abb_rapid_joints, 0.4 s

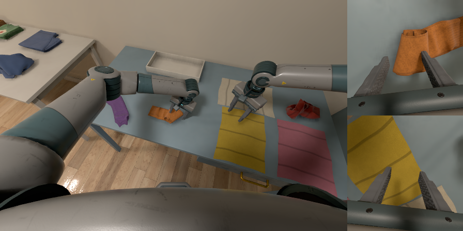R joints 86 57 -108 119 -103 72 -59, 503 -314 988, 1 0 -100, 84 55 1, 60. L joints 70 4 -103 80 64 -84 56, 579 -22 868, 10 21 -97, 44 87 23, 70. Torso joints 873. Base. Head 0 58. Camera 125 -3 1583, 53 0 -85, 0 -100 0
T_ROB_R: MoveAbsJ [85.5,57.3,-107.8,118.6,-103.5,72.1,-59.2], vmax, fine, tool0;
T_ROB_R: g_MoveTo 60.0;
T_ROB_L: MoveAbsJ [69.7,3.9,-103.5,80.2,63.8,-83.8,56.3], vmax, fine, tool0;
T_ROB_L: g_MoveTo 70.5;
Set_torso [872.9];
Set_base [0.0,0.0,0.0];
Set_head [0.0,58.0];

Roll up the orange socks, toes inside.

T_ROB_L: MoveAbsJ [67.8,2.1,-104.8,76.8,61.9,-83.1,55.9], vmax, fine, tool0;
Set_base [-0.1,0.0,0.0];
Set_head [0.1,57.9];
